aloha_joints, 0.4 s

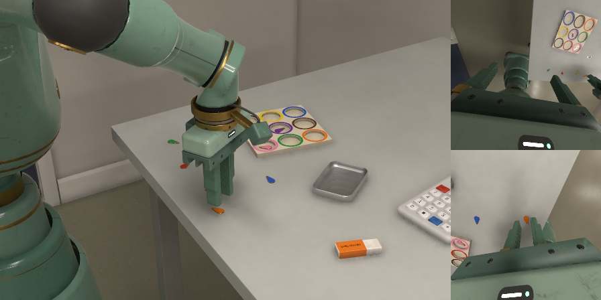R joints -37 108 15 126 99 -67 117, 344 -378 36, 0 -1 -100, -77 -63 0, 22. L joints 123 12 -99 99 -97 101 -128, 412 -2 256, 0 0 -100, 0 -100 0, 110. Torso joints 322. Camera 91 -1241 654, 25 82 -52, 95 -31 -3
[2.153, 0.216, -1.721, 1.719, -1.689, 1.766, -2.242, 1.00, -0.654, 1.890, 0.259, 2.201, 1.735, -1.170, 2.051, 0.20, 0.322]

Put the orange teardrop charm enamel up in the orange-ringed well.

[2.154, 0.216, -1.721, 1.720, -1.688, 1.766, -2.242, 1.00, -0.748, 1.928, 0.285, 2.175, 1.694, -1.105, 2.037, 0.20, 0.322]
